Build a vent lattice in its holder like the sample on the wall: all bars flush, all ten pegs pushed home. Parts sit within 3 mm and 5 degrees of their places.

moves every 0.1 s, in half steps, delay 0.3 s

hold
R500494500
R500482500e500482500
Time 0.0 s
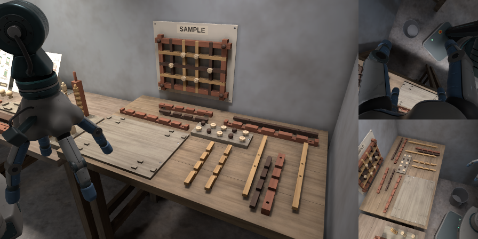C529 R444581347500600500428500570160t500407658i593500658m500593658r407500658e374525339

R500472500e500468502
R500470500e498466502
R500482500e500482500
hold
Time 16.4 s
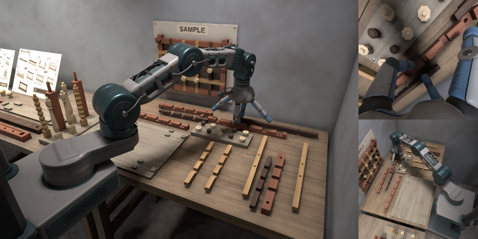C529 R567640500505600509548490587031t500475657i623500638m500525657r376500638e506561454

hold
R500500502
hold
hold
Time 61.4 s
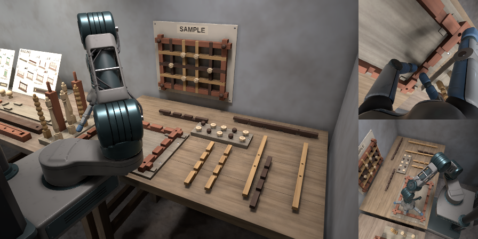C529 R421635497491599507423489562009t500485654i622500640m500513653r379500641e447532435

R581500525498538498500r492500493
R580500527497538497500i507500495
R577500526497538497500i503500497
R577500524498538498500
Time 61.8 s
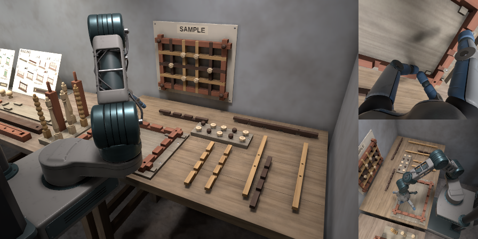C529 R439634503494600507444491582013t500483656i621500641m500515655r380500641e453534436

R575500524500538498500
R575500524498538498500
R576500526498538498500
R577500526498538498500
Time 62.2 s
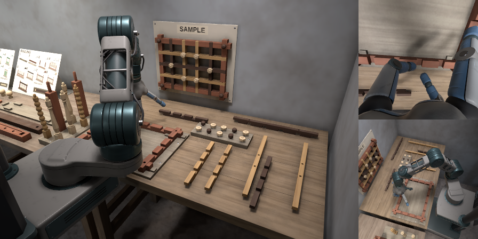C529 R456634508498600506469494595022t500480657i624500638m500520657r376500638e459536440

R579500525498538498500e531526520
R579500525498538498500e531528522
R583500524498540500500
R584502528498538500500
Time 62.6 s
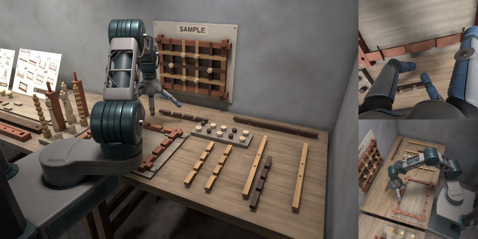C529 R472634514500600504497496600022t500480657i624500638m500521657r376500638e466541445

R589504529498536500500
R589506529498536498500
R582512527498532498500
R569518524498524500500
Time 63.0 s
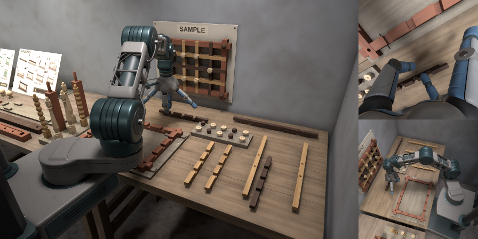C529 R491634519500600502525498597022t500480657i624500638m500521657r376500638e474546452

R547524516500516500500
R526526508500510500500
R511516504
R502506502
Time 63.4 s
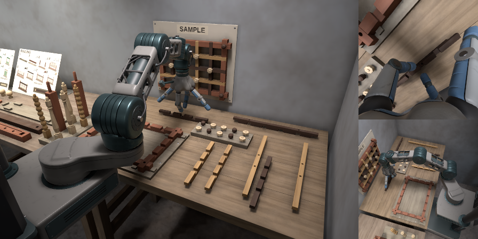C529 R506638524499600500543500590022t500480657i624500638m500521657r376500638e481553459

hold
hold
R502512498
R502524498
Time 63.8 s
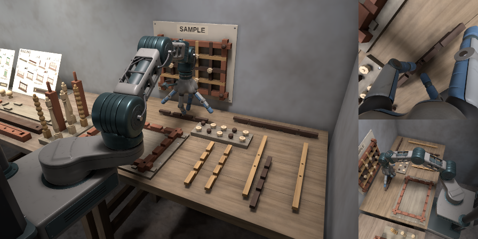C529 R507640524499600500545500589022t500480657i624500638m500521657r376500638e482555460

R500528500500500498500
R500526500
R500522500
R500516500502500500500
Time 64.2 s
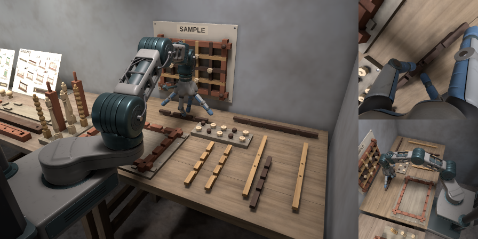C529 R507644524500600500545500589022t500480657i624500638m500521657r376500638e482556461

hold
hold
hold
Rt500505500m500495500
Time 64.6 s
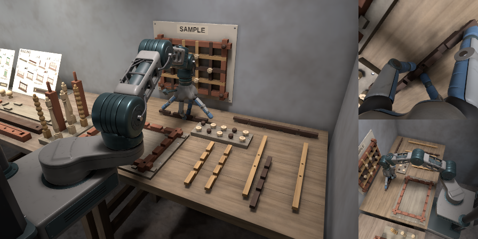C529 R507648524500600500545500589022t500480657i624500638m500521657r376500638e482557461

hold
Rt500505500m500495500
Rt500505500m500495500
Rt500506497i499500501m500491495r501500501
Rt500516490i497500503m500474484r506500505
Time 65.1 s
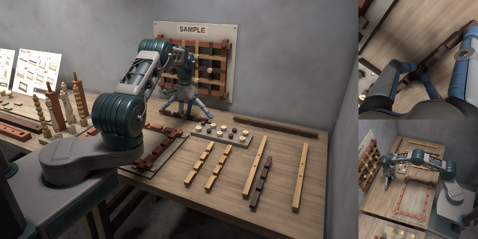C529 R507648524501600500545499589015t500483657i624500638m500517658r376500638e482557461

Rt500524482i493500506m500463471r507500506
Rt500522486i493500506m500467476r507500506
Rt500523485i493500506m500464473r507500505
Rt500526483i493500505m500460468r507500505
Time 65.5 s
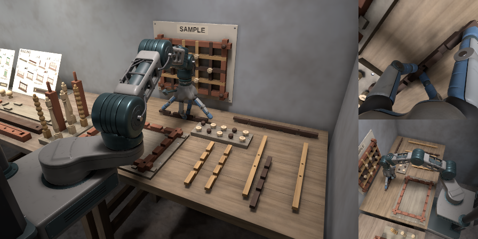C529 R507648524500600500545499589010t500486656i622500640m500515657r380500641e482557461

Rt500527482i493500505m500459466r507500505
R500498500i493500505m500458465r507500505
R500478500i493500505
R498456498500498500500i493500505e495484489
R477440491500492500500e485470479
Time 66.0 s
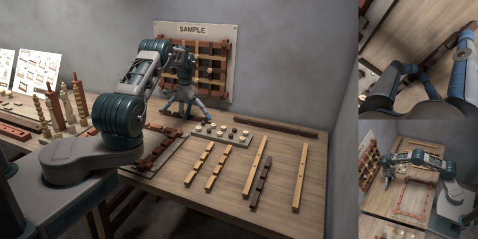C529 R507648524500600501545499589009t500487656i617500644m500514657r383500644e482557461

R457438483500482500500e477462468
R438448477502472500500
R428468473502468500500
R426484473500464500500
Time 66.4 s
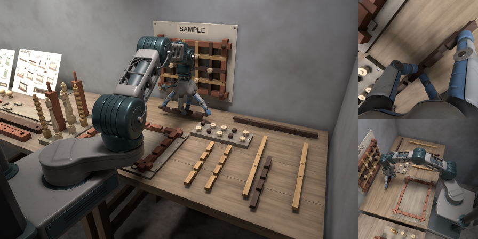C529 R504638523500600501541499591009t500487656i616500645m500514657r383500644e479551457

R427492475500464502500
R431496474500464502500
R435498474500464502500
R438498477500464502500
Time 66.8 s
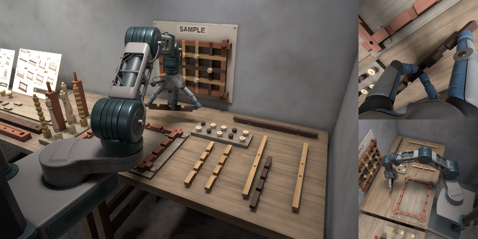C529 R489632518501600502517498598009t500487656i616500645m500514657r383500644e472543449

R438500479500464502500
R438500477502462502500
R439500477502464502500
R441498476500464502500t500526483i493500505m500459466
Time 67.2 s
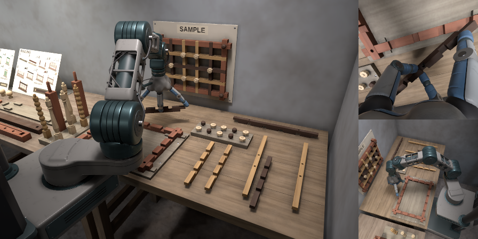C529 R475632513499600503491497600009t500487656i616500645m500514657r383500644e466539444

R440500479500464502500
R440500479500464502500e478498484
R439498477500464502500
R438498477500464502500
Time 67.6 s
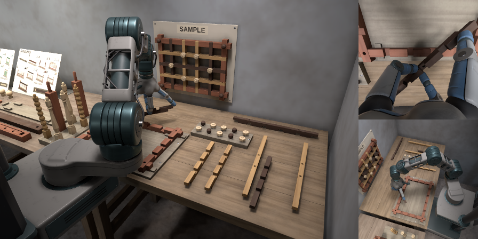C529 R462632508497600504464495593009t500486656i616500645m500514657r383500644e461536439

R436500477500464502500
R434502478500464502500
R433502474500464502500
R433504474500464502500
